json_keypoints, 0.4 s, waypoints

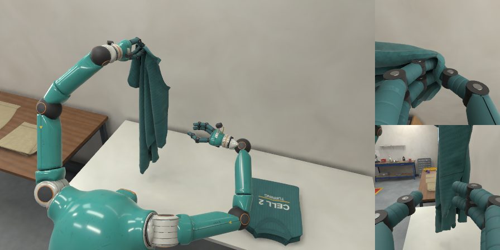R 489 -198 484, 12 99 3, 99 -13 2, 40, tips 0 -29 146, 12 28 147, -12 28 147. L 551 68 825, 96 -23 -17, 10 -29 95, 0, tips 0 4 147, 12 -7 147, -12 -6 148. Base. Camera -549 -499 1319, 76 24 -60, 32 -95 2
{"right": {"points": [474.4, -316.8, 480.9, 459.6, -194.0, 483.9, 519.3, -201.5, 485.1], "thumb": [0.0, -29.2, 145.6], "index": [11.5, 27.8, 146.5], "middle": [-11.5, 28.3, 146.8]}, "left": {"points": [435.7, 95.7, 845.5, 551.6, 64.9, 834.2, 549.5, 70.7, 815.2], "thumb": [0.0, 4.2, 146.6], "index": [11.5, -6.6, 147.2], "middle": [-11.5, -5.9, 148.3]}, "base": [0.0, 0.0, 0.000]}

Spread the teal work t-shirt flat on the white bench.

{"right": {"points": [480.1, -311.7, 481.8, 457.2, -190.1, 484.9, 517.4, -193.8, 486.0], "thumb": [0.0, -29.5, 145.4], "index": [11.5, 28.5, 146.6], "middle": [-11.5, 28.5, 146.8]}, "left": {"points": [432.4, 113.4, 844.2, 541.4, 63.1, 834.1, 540.5, 69.0, 815.1], "thumb": [0.0, -13.7, 137.2], "index": [11.5, 7.4, 140.8], "middle": [-11.5, 10.2, 140.9]}, "base": [0.0, -0.2, 0.000]}
